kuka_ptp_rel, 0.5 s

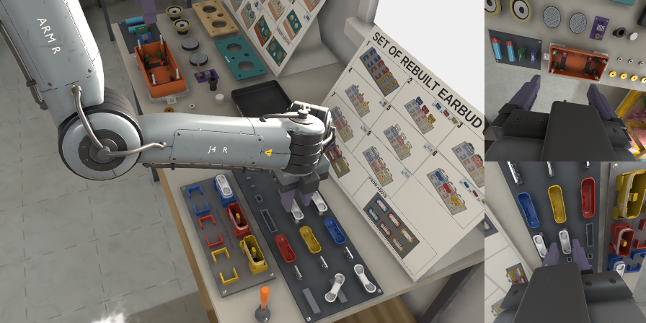R joints -1 16 1 77 -52 -69 139, 383 -318 814, 0 0 -100, -100 0 0, 29. L joints -33 -1 2 126 11 -93 -13, 240 270 946, 0 0 -100, 0 -100 0, 94. Torso joints 626. Base. Camera 87 -785 1552, 24 61 -75, 93 -36 0

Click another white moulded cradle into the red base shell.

R: PTP_REL {A1 0.54, A2 0.60, A3 -1.78, A4 -1.83, A5 2.42, A6 1.59, A7 -1.06}
